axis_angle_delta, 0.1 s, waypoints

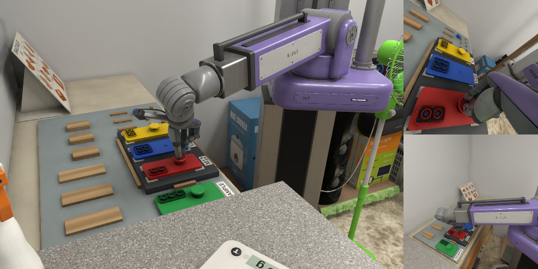R 323 -390 79, 0 0 -100, -100 0 0, 6, tips 15 37 122, 23 59 122, 6 58 123, -9 32 78, -18 32 70. Base. Camera 1094 -257 526, -89 -8 -45, -9 100 0

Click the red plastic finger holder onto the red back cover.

position: 0.0 0.0 -1.4; gripper: 0.6; thumb: 0.0 0.0 0.0; index: 0.0 0.0 0.0; middle: 0.0 0.0 0.0; ring: 0.0 0.0 -0.1; little: 0.0 0.0 0.1
base: 0.0 0.0 0.0
